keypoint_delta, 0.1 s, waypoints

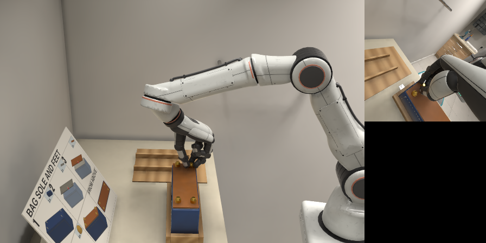R 54 722 1158, -1 100 2, 89 0 46, 6, tips 20 52 176, 34 78 178, 9 82 178, -14 58 89, -30 57 81. Base. Camera 862, 2 45 89, 100 -4 0

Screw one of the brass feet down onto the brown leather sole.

R499501502499500494506499501t500498500i500502500m500500499r500500500l500500500 B499500500
